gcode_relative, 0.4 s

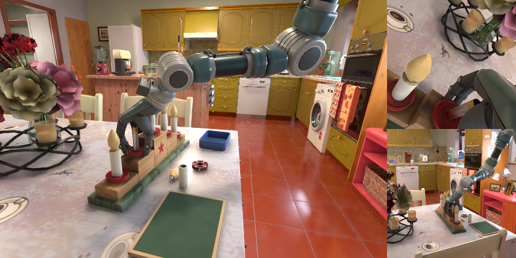R 520 -182 88, 0 0 -100, 98 -20 0, 43, tips 15 17 124, 24 74 125, 6 75 125, -10 43 56, -22 42 51. Base. Camera 313 284 297, 12 -95 -30, -99 -13 2

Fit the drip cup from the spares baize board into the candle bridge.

G91 G1 X0.0 Y0.0 Z0.0 A0.1 B0.1 C-0.5 S41.5
M100 (thumb) -1.8 -15.2 2.2
M100 (index) 1.5 7.4 1.2
M100 (middle) -0.5 7.1 2.2
